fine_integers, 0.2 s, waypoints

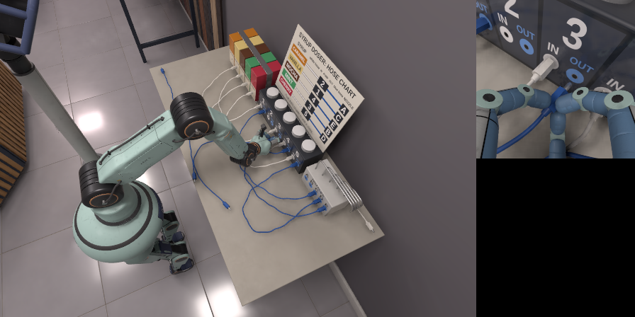R 660 76 48, 76 38 -52, 27 -92 -28, 10, tips 0 -14 133, 7 5 129, -12 10 133. Base. Camera 247 -498 1086, 19 45 -87, 92 -40 -1
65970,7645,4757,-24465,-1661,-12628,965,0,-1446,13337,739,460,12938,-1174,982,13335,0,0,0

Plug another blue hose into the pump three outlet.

66418,7668,4859,-24453,-1660,-12644,0,0,-746,12937,439,260,12838,-374,282,12735,8,-9,-4
